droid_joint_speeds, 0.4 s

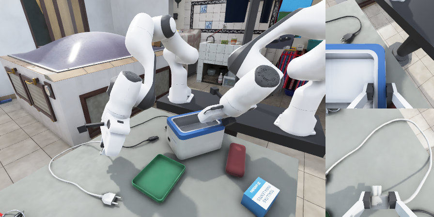R joints -5 46 17 87 -53 36 -101, 817 -262 68, 39 -24 -89, -55 -84 -1, 29. L joints -28 25 58 128 22 46 66, 484 37 119, -35 -49 -80, -81 58 0, 20. Camera 1096 179 475, -74 -49 -46, -55 84 -1

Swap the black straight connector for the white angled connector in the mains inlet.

[0.15, -0.01, -0.03, -0.14, 0.28, 0.47, 0.48, 0.99, 0.00, 0.00, 0.00, 0.00, 0.00, 0.00, 0.00, 1.00]
